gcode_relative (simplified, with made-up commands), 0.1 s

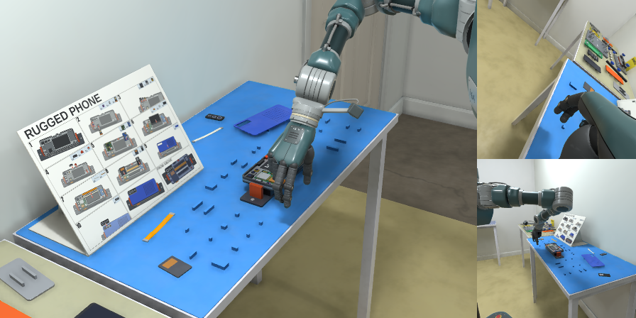R 422 -74 69, 0 0 -100, 52 86 0, 78, tips 15 -1 125, 23 96 125, 6 87 124, -10 40 66, -21 39 59. Base. Camera 456 1053 799, 7 -86 -50, -100 -6 -3

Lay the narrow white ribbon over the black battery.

G91 G1 X0.0 Y0.0 Z0.0 A0.0 B0.0 C0.0 S69.9
M100 (thumb) 0.0 -2.9 -0.7
M100 (index) -2.2 2.8 -0.7
M100 (middle) 0.6 -11.4 -18.5
